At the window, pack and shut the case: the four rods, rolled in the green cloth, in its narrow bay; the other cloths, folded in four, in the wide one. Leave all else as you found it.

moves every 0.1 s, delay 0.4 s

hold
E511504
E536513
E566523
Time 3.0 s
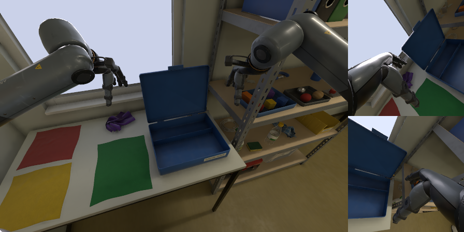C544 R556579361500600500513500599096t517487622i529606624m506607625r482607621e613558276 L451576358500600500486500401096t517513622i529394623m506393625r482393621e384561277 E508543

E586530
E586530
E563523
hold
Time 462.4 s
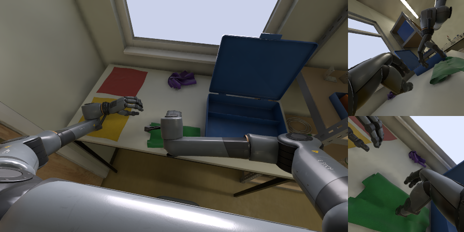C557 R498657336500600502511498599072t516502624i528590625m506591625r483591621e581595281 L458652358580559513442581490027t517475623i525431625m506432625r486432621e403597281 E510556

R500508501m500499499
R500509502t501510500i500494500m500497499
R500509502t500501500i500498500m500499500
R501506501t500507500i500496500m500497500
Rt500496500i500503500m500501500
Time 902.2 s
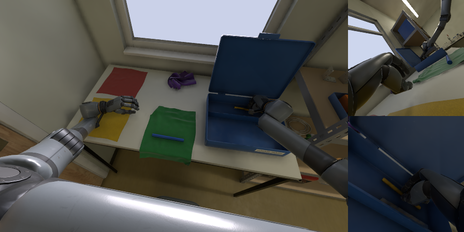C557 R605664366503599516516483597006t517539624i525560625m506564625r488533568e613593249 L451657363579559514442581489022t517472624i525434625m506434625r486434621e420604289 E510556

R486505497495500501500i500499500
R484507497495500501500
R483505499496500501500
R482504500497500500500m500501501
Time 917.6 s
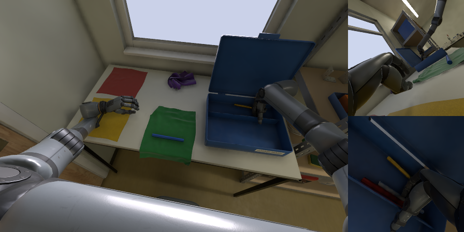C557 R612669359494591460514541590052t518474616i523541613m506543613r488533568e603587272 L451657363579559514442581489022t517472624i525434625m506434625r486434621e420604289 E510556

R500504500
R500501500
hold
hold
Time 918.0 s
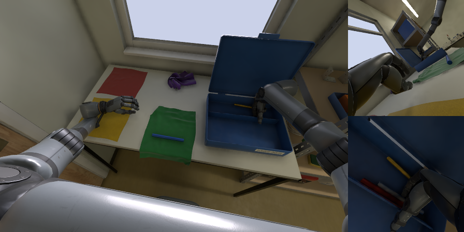C557 R612669360494592460514540590052t518474616i523541613m506544614r488533568e603587273 L451657364579559514442581490022t517472624i525434625m506434625r486434621e420604289 E510556

hold
hold
hold
R500498500
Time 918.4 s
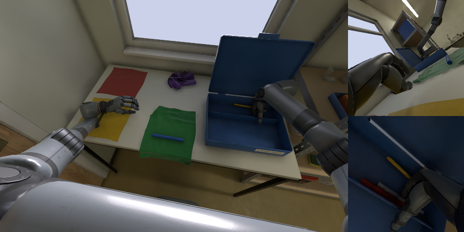C557 R612669360494592461514540591052t518474616i523541613m506544614r488533568e603587272 L451657364579559514442581490022t517472624i525434625m506434625r486434621e420604289 E510556

R500495499
R500490499
R499486498
R500483497501500499500
R501482495503500499500
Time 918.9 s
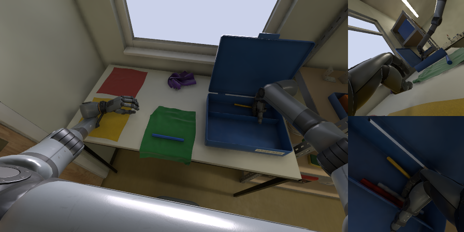C557 R612669360494592460514540590053t518473616i523541613m506545614r488533568e603587272 L451657364579559514442581490022t517472624i525434625m506434625r486434621e420604289 E510556

R503484495507500499500
R504486495511501499500
R504489494512501499500
R503492495512501499500
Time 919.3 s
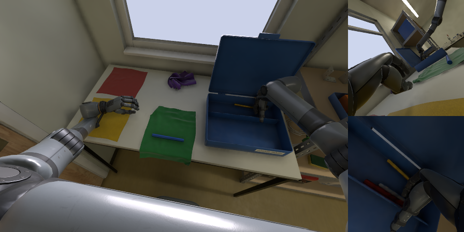C557 R612663359495592461515540591053t518473616i523541613m506545614r488533568e606585269 L451657363579559514442581489022t517472624i525434625m506434625r486434621e420604289 E510556

R502494496512500499500
R502497497510500499500
R503498498507501499500
R502499498505501499500
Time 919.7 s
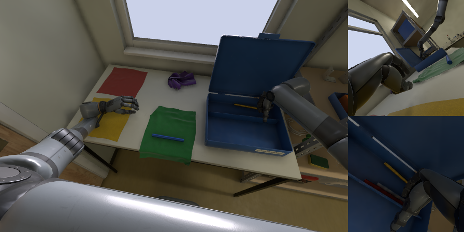C557 R613657358496596474516526595053t518473616i523541613m506545614r488533568e614585259 L451657363579559514442581489022t517472624i525434625m506434625r486434621e420604289 E510556

hold
hold
hold
Rt499503502i500502502m500506504
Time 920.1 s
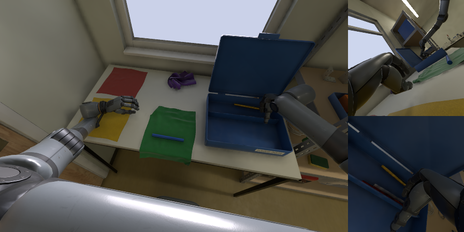C557 R614655357498599488517512598053t518473616i523541613m506545614r488533568e617586250 L451657363579559514442581490022t517472624i525434625m506434625r486434621e420604289 E510556

Rt499512506i500506504
Rt497511505m500506504
Rt496517505i500506504m500506504
Rt495518504i500506503m500506503
Rt495518503i501506503m500506503
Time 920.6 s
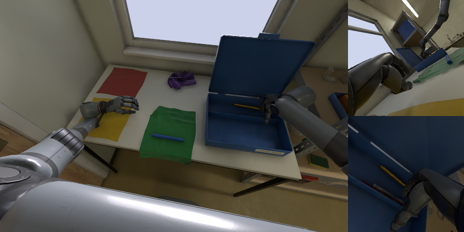C557 R614655357498600491518509598052t518475617i523541613m506546615r488533568e618586249 L451657363579559514442581489022t517472624i525434625m506434625r486434621e420604289 E510556

Rt498518502i501506503m500505502
Rt500516502i501506503m500505502
Rt502516501i501507503m500505501
Rt503516500i501507502m500505501
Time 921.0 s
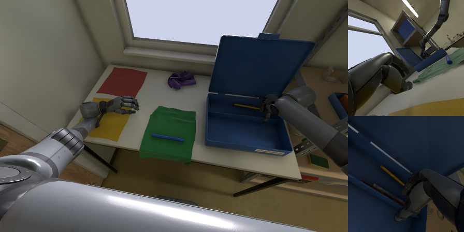C557 R614655357498600491518510598041t514493623i524549619m506555621r488533568e617586249 L451657363579559514442581489022t517472624i525434625m506434625r486434621e420604289 E510556

Rt503517499i501507502m500505501
Rt503516498i501507502m500505501
Rt503516497i501507502m500505501
R500501500502500500500t503516496i501506501m500505500
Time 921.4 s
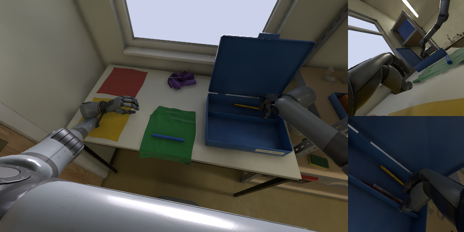C557 R614655357498600491518510598028t512513626i524556622m506561623r488533568e617586249 L451657363579559514442581489022t517472624i525434625m506434625r486434621e420604289 E510556

R501502500503500499500t503515495i500505500m500505500
R502503501504500499500t503514495i500504500m500505500
R502503502505501499500t502511496i500505500m500506501
R503504502507501499500i501506501m500506501
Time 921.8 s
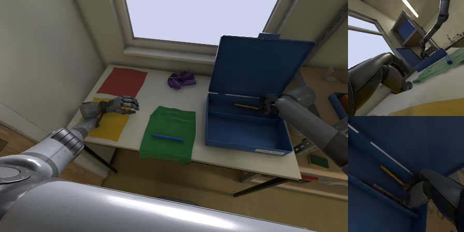C557 R614655357498600491518510598016t516533624i525565625m506567624r488533568e617586249 L451657363579559514442581489022t517472624i525434625m506434625r486434621e420604289 E510556

R503505501508501499500i501506500m500506500
R503505501508501498500i500505500m500505500
R502505502508501498500i500505500m500505500
R502505503508501498500i501505500m500505500
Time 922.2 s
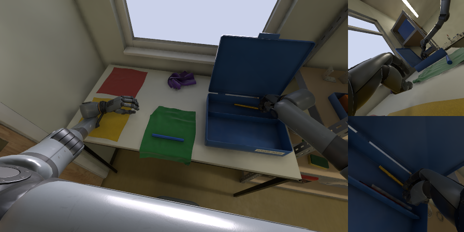C557 R615656357500600496518504598005t519550619i526571625m506573624r488533568e617588247 L451657363579559514442581489022t517472624i525434625m506434625r486434621e420604289 E510556

R503505502508501499500i500505500e496509493
R503505502508501499500i500505500e495510492
R503505501508501498500i500505499e492513492
R503505501507501498500
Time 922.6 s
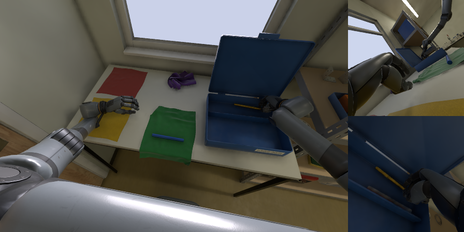C557 R616658359502600508519491598009t520553618i526578625m506580625r488533568e616592244 L451657363579559514442581490022t517472624i525434625m506434625r486434621e420604289 E510556

R502504502506501499500
R501504501505501499500i500501500
R501502500
R500502500502500500500
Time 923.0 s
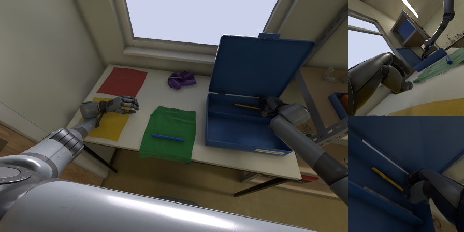C557 R618660360504598520521480596014t520553617i527584625m506583625r488533568e613596240 L451657363579559514442580489022t517472624i525434625m506434625r486434621e420604289 E510556

R501500500
hold
hold
hold
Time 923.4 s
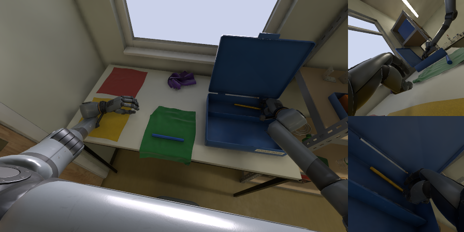C557 R618662361506596526521473594015t520553617i527586625m506583625r488533568e610600238 L451657363579559514442581489022t517472624i525434625m506434625r486434621e420604289 E510556

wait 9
R500500501
R501501501
R501502501500499500500
R501503501500498500500
R502503502501498499500
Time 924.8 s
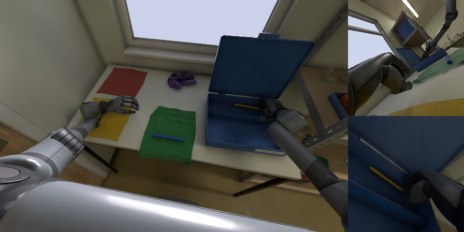C557 R618662361506596528521472594015t520553617i527586625m506583625r488533568e610601238 L451657363579559514442581489022t517472624i525434625m506434625r486434621e420604289 E510556

R502504502501498499500
R501504501
R501504501500499500500
R501505500
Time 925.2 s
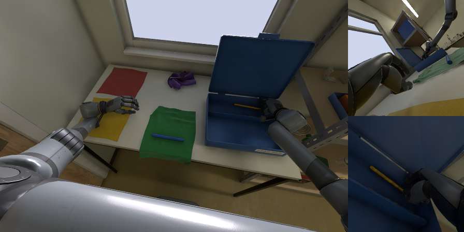C557 R619663362506596528520472594015t520553617i527586625m506583625r488533568e610601239 L451657363579559514442581489022t517472624i525434625m506434625r486434621e420604289 E510556

R500504500
R500504500
R500504501
R500505501
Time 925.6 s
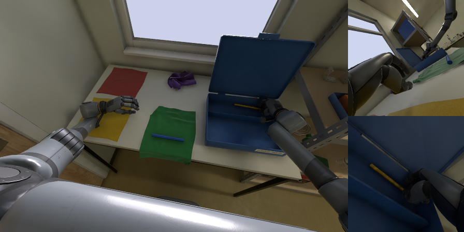C557 R620665362506596528518471594015t520553617i527586625m506583625r488533568e609601240 L451657363579559514442581489022t517472624i525434625m506434625r486434621e420604289 E510556

R500505500
R500504499
R500504499
R500504499
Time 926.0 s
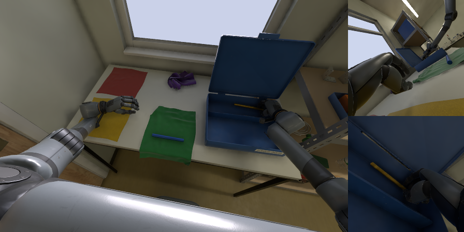C557 R620667362506596529518471594015t520553617i527586625m506583625r488533568e608602241 L451657363579559514442581489022t517472624i525434625m506434625r486434621e420604289 E510556

R500504499499500500500
R500505498m500498501
Ri500498500m500497501
R500500500500500500500m500496501
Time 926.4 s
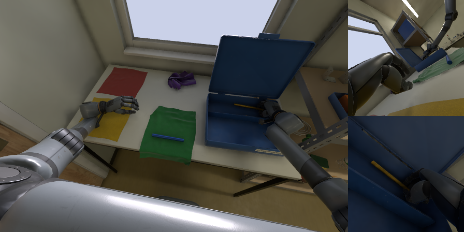C557 R620668363506596529517470594015t520553617i527586625m506584624r488533568e607603241 L451657364579559514442581490022t517472624i525434625m506434625r486434621e420604289 E510556

Ri500496501
R501502501499500501500
R501502500i500500501
Ri500502499
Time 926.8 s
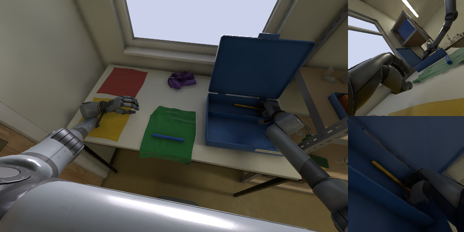C557 R620668362506595529517470594016t520553617i527587625m506585625r488533568e607603241 L451657364579559514442581490022t517472624i525434625m506434625r486434621e421604289 E510556

Ri500503499
Ri500503499
R500502499498500500500i500501500
R500501498
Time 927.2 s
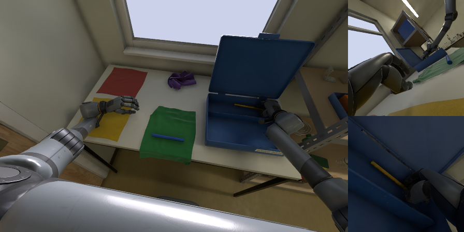C557 R620668363506595529517470594014t520553617i527584625m506583625r488533568e607603241 L451657363579559514442581490022t517472624i525434625m506434625r486434621e420604289 E510556

R500501498498500501500i500499500
R500502498497500501500i500499500
R500501497496500501500m500497500
R500501496496500501500
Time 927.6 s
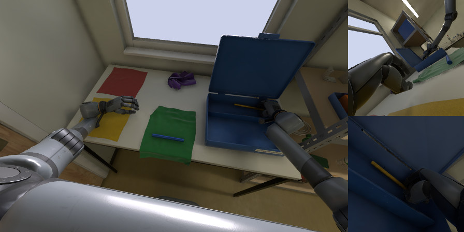C557 R620668363506596528517471594015t520553618i527587625m506583625r488533568e608602241 L451657363579559514442581490022t517472624i525434625m506434625r486434621e420604289 E510556

R500502496496500501500
R500502496495500501500m500496501
R500502496495500501500
R499502496495500501500
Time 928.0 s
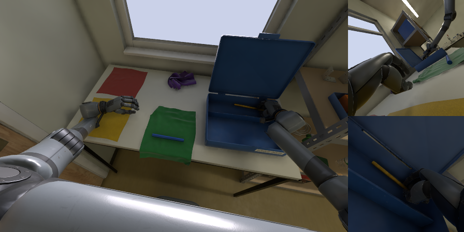C557 R620667362505597525518475595015t520553617i527586625m506584625r488533568e610600242 L451657363579559514442581489022t517472624i525434625m506434625r486434621e420604289 E510556

R499503495495500501500m500496500
R500503495495500501500m500496500
R500503495495500501500
R500502495495500501500
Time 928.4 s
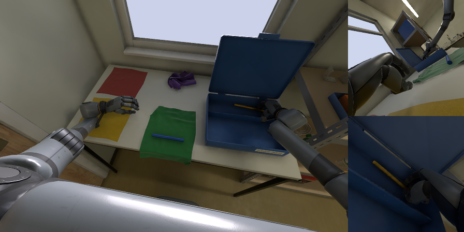C557 R619667360504598520518480596015t520553617i527586625m506584626r488533568e612597242 L451657364579559514442581490022t517472624i525434625m506434625r486434621e420604289 E510556

R500503496495500501500m500497500
R500503496496500501500
R499502496497500501500i500499500
R499502497497500501500
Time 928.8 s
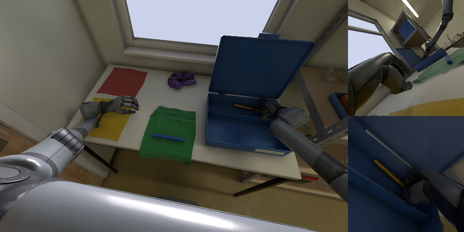C557 R619666359503599515518485597015t520553617i527586625m506584626r488533568e614594243 L451657364579559514442581490022t517472624i525434625m506434625r486434621e421604289 E510556

Ri500498501
Rm500497500
hold
hold
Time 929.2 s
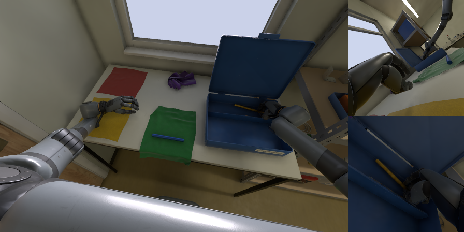C557 R619666357502599511518489598015t520553617i527586625m506583626r488533568e615592244 L451657363579559514442581490022t517472624i525434625m506434625r486434621e420604289 E510556

Ri500500499
Ri500502499
Ri500503499
Ri500503499
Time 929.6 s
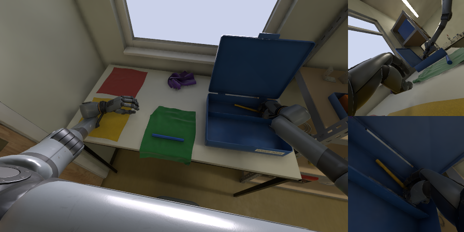C557 R619666357502599510518490598014t520553617i527586625m506582626r488533568e616592244 L451657363579559514442581490022t517472624i525434625m506434625r486434621e420604289 E510556

R500500500500500500500i500501500
Ri500499500
R501500498i500498501
R501498498500500500500
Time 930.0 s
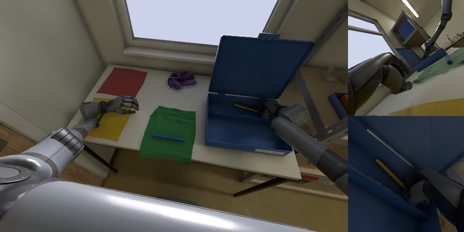C557 R619666357502600510518490598015t520553618i527588624m506582626r488533568e616592244 L451657363579559514442581489022t517472624i525434625m506434625r486434621e420604289 E510556

R501496499501500500500
R500496502504500499500
R500499504507500499500
R501502504507500499500
R501502505507500499500
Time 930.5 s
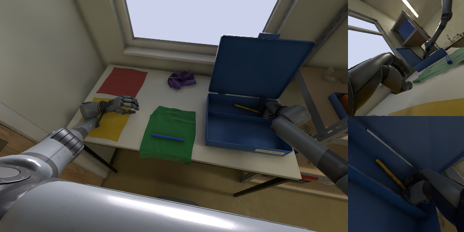C557 R619666357502599510518490598014t520553618i527587625m506581626r488533568e616592243 L451657363579559514442581489022t517472624i525434625m506434625r486434621e420604289 E510556

R501502506506500498500
R500503505506500499500
R501502504504500499500
R501502502503500499500
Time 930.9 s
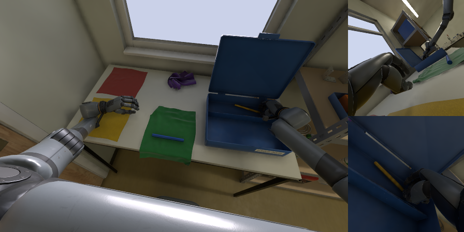C557 R619665359503598518517482597013t520553618i527586625m506580626r488533568e614595241 L451657363579559514442581489022t517472624i525434625m506434625r486434621e420604289 E510556

hold
hold
R500500500
hold
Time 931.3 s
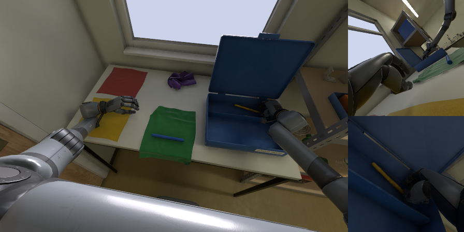C557 R619666361504597525517474595013t520553618i527586625m506580626r488533568e611599240 L451657363579559514442581489022t517472624i525434625m506434625r486434621e420604289 E510556

hold
hold
R500501500
R500502500
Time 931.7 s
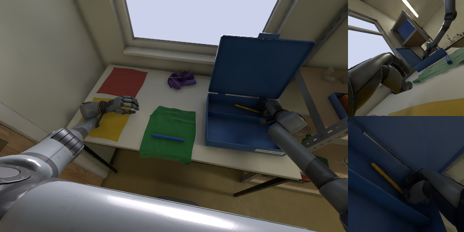C557 R620666361505596527517472595013t520553617i527586625m506580626r488533568e610600240 L451657363579559514442581489022t517472624i525434625m506434625r486434621e420604289 E510556

R500503501
R500504501
R499505501t501499500
R500506500t501498501
R501500500t501496502
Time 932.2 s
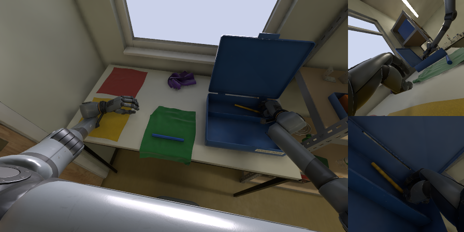C557 R620667362505596527517472595012t520554617i527586625m506580626r488533568e609601240 L451657364579559514442581490022t517472624i525434625m506434625r486434621e420604289 E510556

R501499500500500500500t501494503
Rt500493503
Rt499496502
Rt497497502
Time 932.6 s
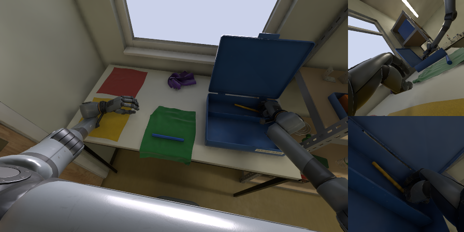C557 R620667362505596528517472594010t521557615i527586625m506580626r488533568e609601241 L451657364579559514442581490022t517472624i525434625m506434625r486434621e421604289 E510556

Rt496500501
Rt496502500
Rt499503499
Rt502502499
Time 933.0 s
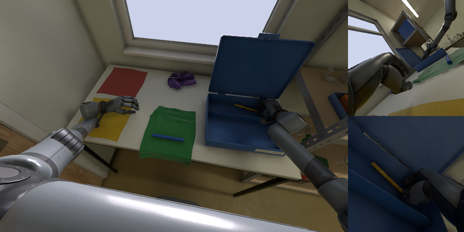C557 R620667362505596528517472594015t521552618i527586625m506580626r488533568e609601241 L451657364579559514442581490022t517472624i525434625m506434625r486434621e420604289 E510556

hold
Rt502500500
hold
R499499500
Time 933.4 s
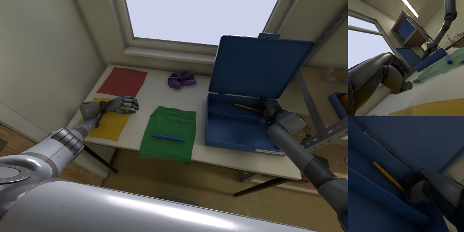C557 R620667362505596528517472595013t518553618i527586625m506580626r488533568e609601240 L451657363579559514442580489022t517472624i525434625m506434625r486434621e420604289 E510556

R497497500500502501500
R495496500499503501500
R491497501499503500500
R488497502500504500500
R486499502500504500500
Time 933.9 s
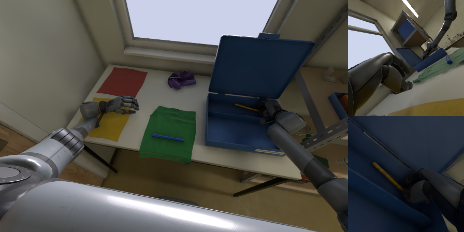C557 R619667362505596528517472594013t520554618i527586625m506580626r488533568e609601240 L451657363579559514442580489022t517472624i525434625m506434625r486434621e420604289 E510556

R484500503500504500500
R483501503500503500500
R484501503500502500500
R486501502500502500500
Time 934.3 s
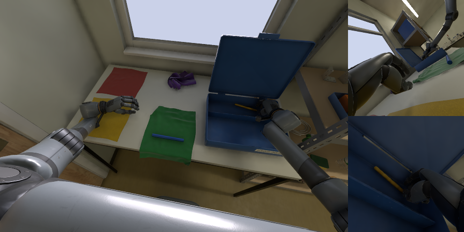C557 R615665362506596527523473593013t520554618i527586625m506580626r488533568e607603240 L451657363579559514442581489022t517472624i525434625m506434625r486434621e420604289 E510556

R488501502
R491501501
R494500501
hold
